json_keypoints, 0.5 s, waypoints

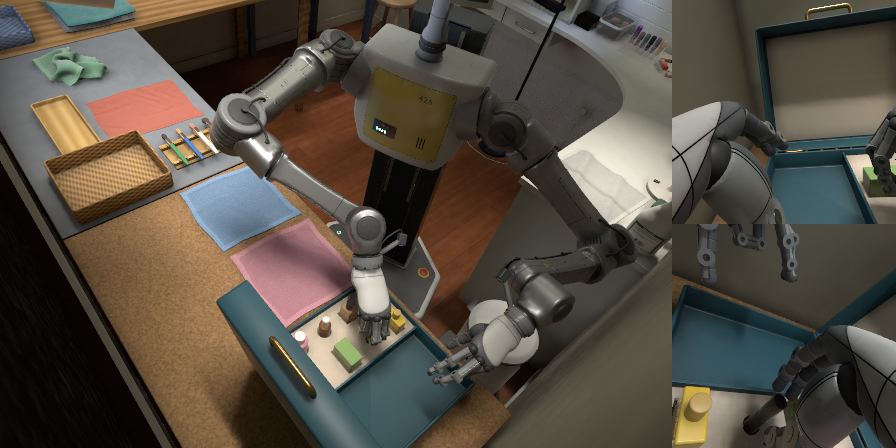R 599 164 99, 7 7 -99, 78 61 10, 35, tips 14 25 134, 26 76 135, 7 77 135, -11 43 71. L 616 323 151, 27 -54 -80, -94 5 -34, 93, tips 10 3 134, 26 -105 137, 6 -108 135, -11 -43 71. Base. Camera 1119 235 1016, -61 -23 -76, -46 88 11
{"right": {"points": [590.1, 155.6, 218.2, 576.8, 147.1, 96.1, 620.3, 181.1, 101.6], "thumb": [14.4, 25.0, 134.0], "index": [26.0, 76.4, 135.4], "middle": [6.8, 76.8, 135.3], "ring": [-10.6, 43.4, 70.9]}, "left": {"points": [583.6, 388.3, 246.5, 562.6, 326.0, 131.3, 668.5, 320.9, 170.1], "thumb": [9.8, 2.8, 134.1], "index": [25.6, -104.9, 137.1], "middle": [6.4, -107.6, 135.3], "ring": [-11.2, -42.9, 71.1]}, "base": [0.0, 0.0, 0.000]}

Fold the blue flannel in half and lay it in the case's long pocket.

{"right": {"points": [571.2, 64.4, 258.8, 552.0, 49.3, 136.4, 603.9, 94.7, 142.2], "thumb": [12.9, 18.1, 134.0], "index": [25.9, 83.7, 135.4], "middle": [6.8, 83.5, 135.3], "ring": [-10.7, 43.4, 71.0]}, "left": {"points": [546.5, 297.8, 263.5, 537.3, 242.2, 150.8, 607.0, 226.7, 178.9], "thumb": [13.4, -17.7, 134.0], "index": [25.6, -89.6, 135.1], "middle": [6.4, -86.0, 135.3], "ring": [-11.3, -42.9, 71.0]}, "base": [0.0, 0.1, 0.000]}
